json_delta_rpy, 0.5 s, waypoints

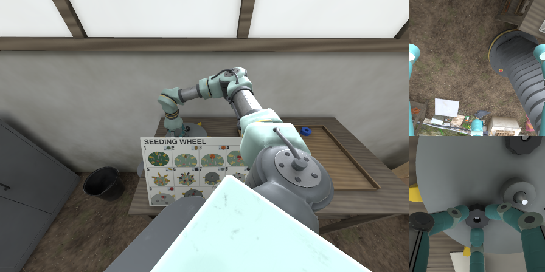R 528 -362 891, 0 1 -100, -99 -11 0, 25, tips 0 -20 147, 18 10 147, -18 11 146. L 496 189 1209, 0 0 -100, 0 -100 0, 142, tips 0 82 147, 71 -41 147, -71 -41 147. Base. Head -50 46. Camera 79 -63 1442, 44 -53 -72, -77 -64 0

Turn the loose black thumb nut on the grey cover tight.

{"right": {"position": {"x": -1.0, "y": 0.8, "z": 0.2}, "rotation": {"roll": -0.2, "pitch": 0.2, "yaw": -79.9}, "grip": 0.07, "thumb": {"thumb_x": 0.0, "thumb_y": 8.8, "thumb_z": -3.5}, "index": {"index_x": -11.9, "index_y": -5.6, "index_z": -5.1}, "middle": {"middle_x": 9.2, "middle_y": -7.3, "middle_z": -4.9}}, "left": {"position": {"x": 0.1, "y": 0.5, "z": -0.2}, "rotation": {"roll": -0.1, "pitch": 0.0, "yaw": 0.0}}, "base": {"forward": 0.1, "left": 0.1, "turn_left": 0.0}}
